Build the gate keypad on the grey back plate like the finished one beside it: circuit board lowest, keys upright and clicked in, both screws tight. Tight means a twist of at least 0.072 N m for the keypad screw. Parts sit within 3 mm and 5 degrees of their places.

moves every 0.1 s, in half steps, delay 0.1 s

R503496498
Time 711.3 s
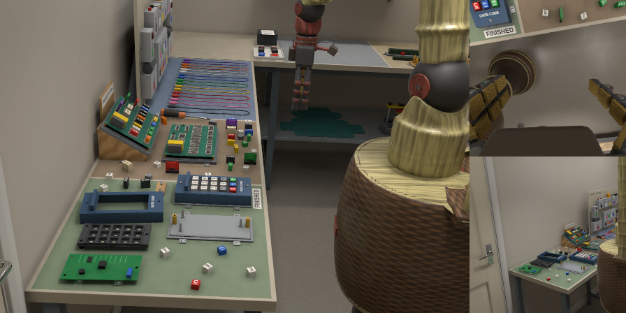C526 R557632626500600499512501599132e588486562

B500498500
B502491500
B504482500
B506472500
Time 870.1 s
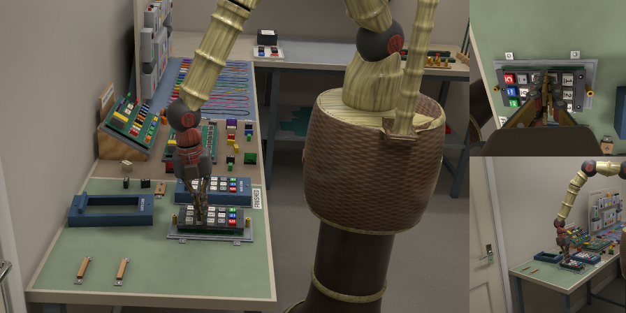C526 R489680539518598500402518501000e527523566

R504522502
R504506502
R504488505
R503480515
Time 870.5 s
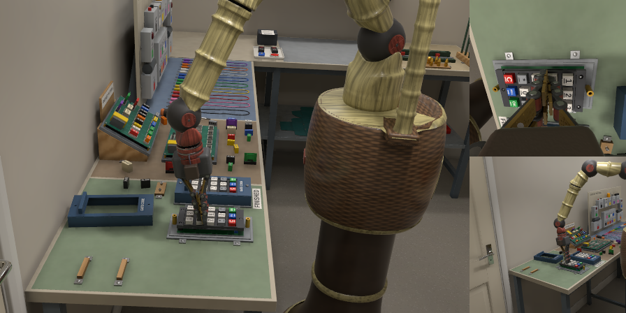C526 R489680539518598500402518501000e526524565

R505478528
R508486539
R507496537
R503512525
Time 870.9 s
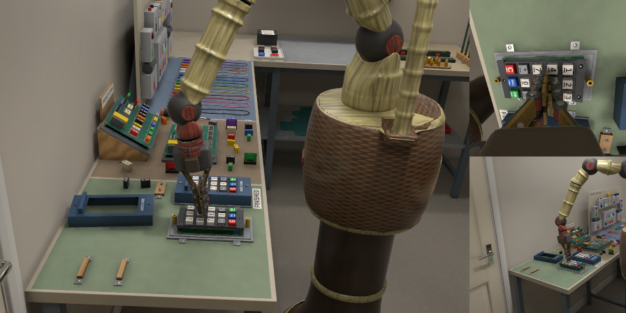C526 R489677544518598500402518501000e528520569

R501522509
R501528502
R502526499
R503526500
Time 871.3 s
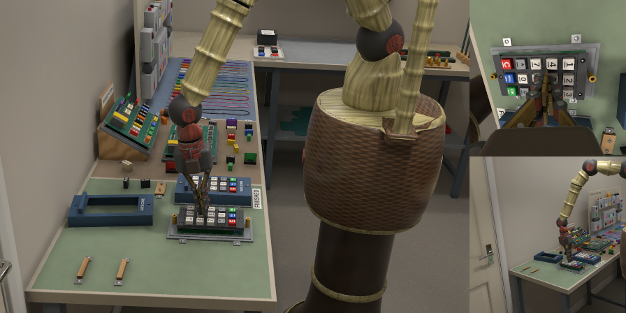C526 R489680546518598500402518501000e526522570

R503522500
R503506500
R502486503
R502480513
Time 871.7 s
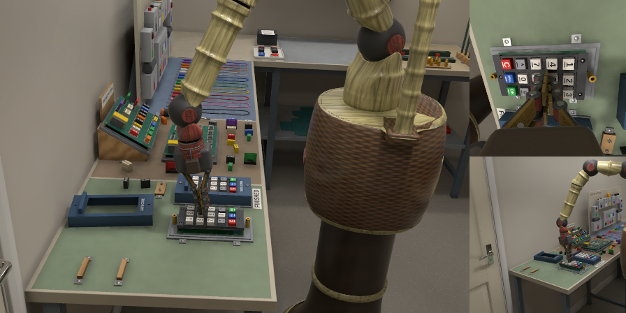C526 R489680546518598500402518501000e526523569

R503478528
R508486539
R507496537
R505510524
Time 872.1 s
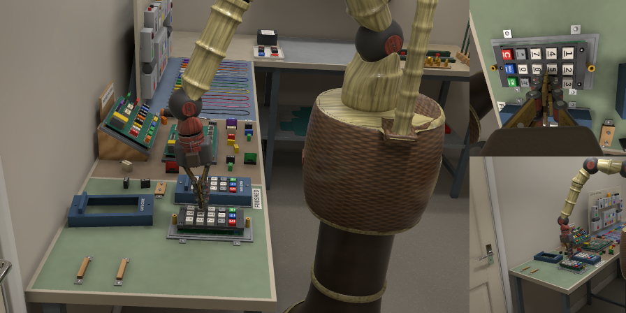C526 R489677551518598500402518501000e527519573

R501522509
R500528500
R500526500
R500526500
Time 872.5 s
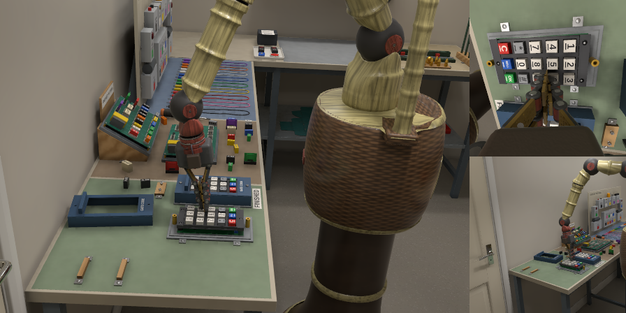C526 R490680553518598500402518501000e526521574

R500522500
R500506500
R500486500
R500480500
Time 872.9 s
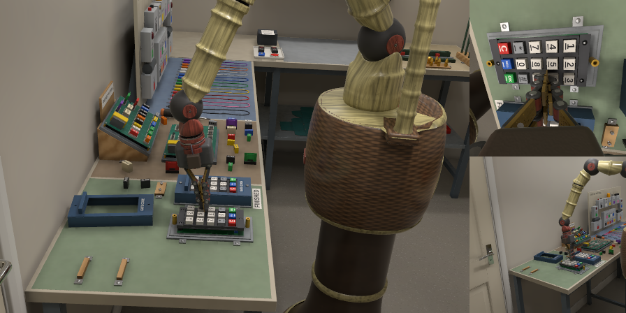C526 R489680553518598500402518501000e525522574

R503480500
R508486504
hold
hold
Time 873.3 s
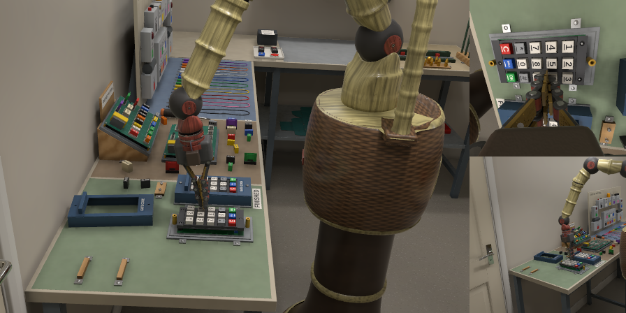C526 R489677553518598500402518501000e527519574

hold
hold
R488496501
R477494502
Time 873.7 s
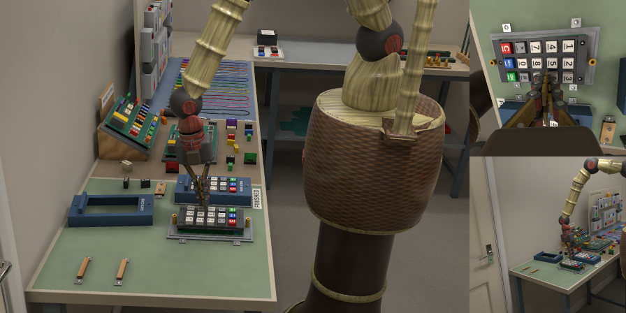C526 R489678553518598500402518501000e527519574

R467496502
R468504503
R480514502
R494522502
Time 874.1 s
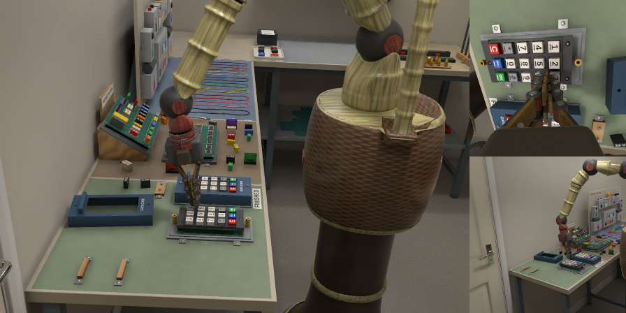C526 R482678553518598500402518501000e524521575

R503524500
R506526501
R506526501
R506522501
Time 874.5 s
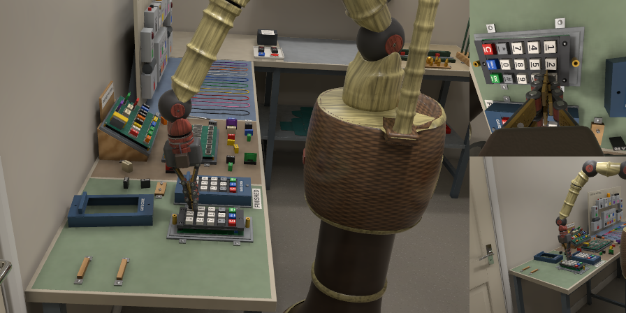C526 R482680553517599500401517501000e522524574

R506506501
R504486499
R505480486
R504478475
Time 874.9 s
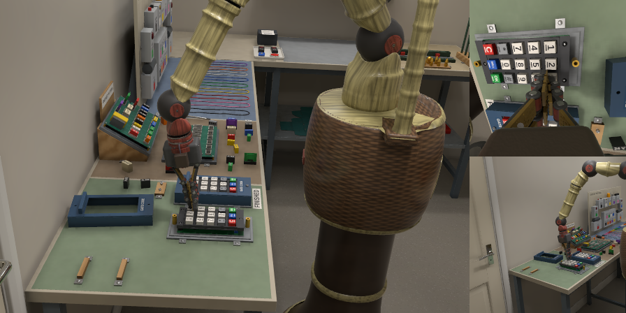C526 R482679553518598500402518501000e523524574

R508486470
R505496469
R503512480
R503522493
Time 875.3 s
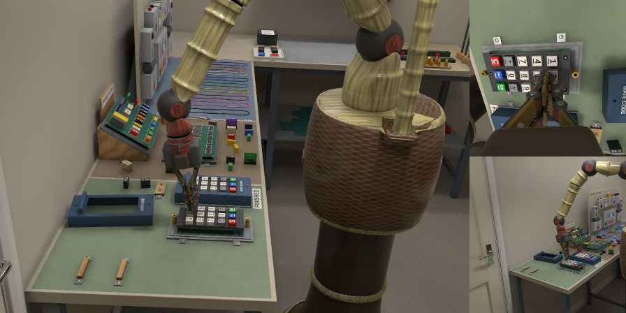C526 R482678546518598500402518501000e524522571

R501526502
R500526503
R501526502
R501522502
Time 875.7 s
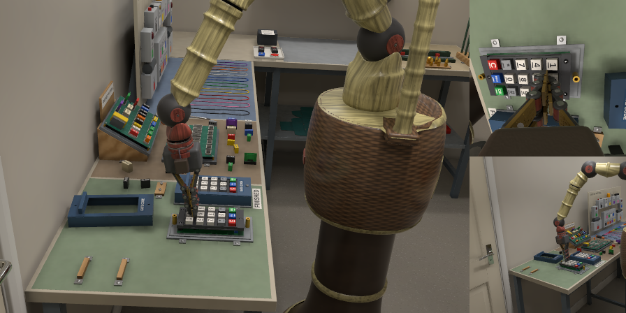C526 R482680546518598500402518501000e523525570

R501506502
R500486500
R502480489
R502478476
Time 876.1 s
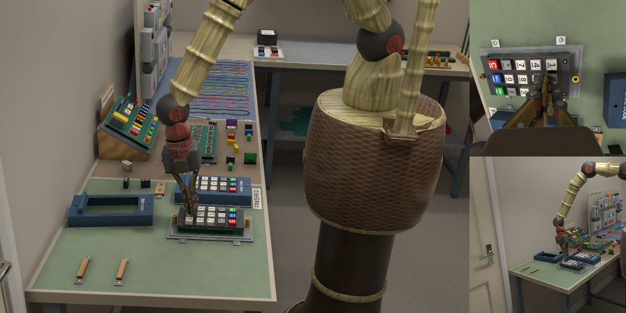C526 R482679545518598500402518501000e523525570

R508486470
R505494469
R505512479
R503522493
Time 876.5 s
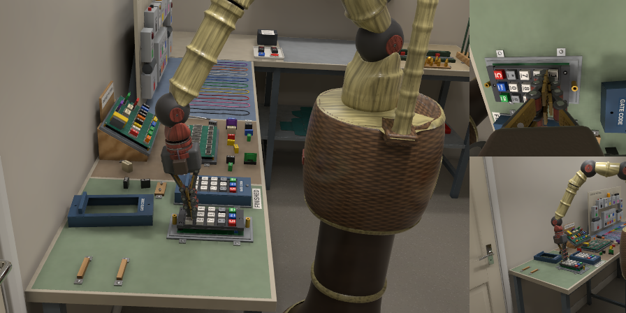C526 R482678539518598500402518501000e525524567

R501528502
R501526504
R500526503
R500522503
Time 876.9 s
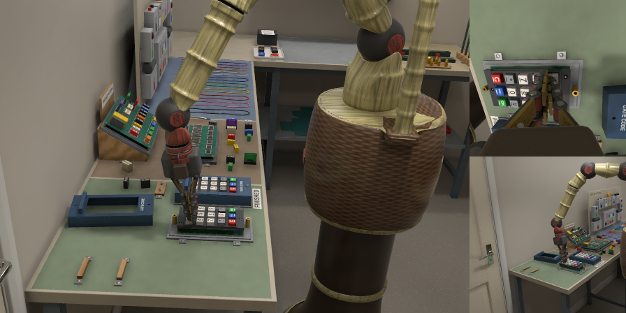C526 R482680539517598500402517501000e524526566

R501506502
R501486502
R502480503
R502478503
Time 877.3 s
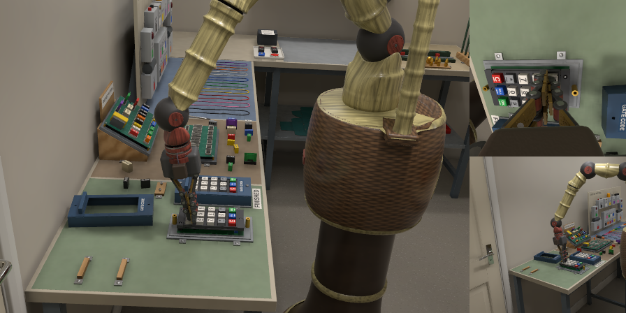C526 R482679538518598500402518501000e524526566

hold
hold
hold
hold
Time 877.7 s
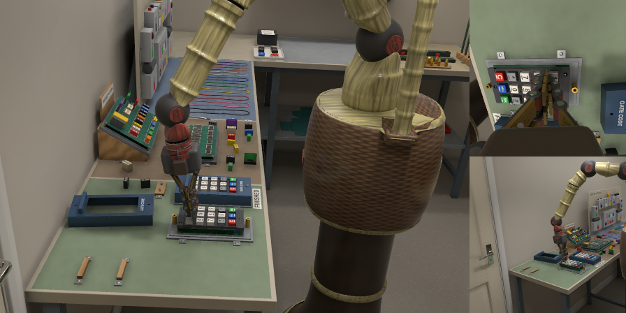C526 R482677539518598500402518501000e525524567

hold
R481496508501514502540
R460496516505532504540
R433496526507552507540
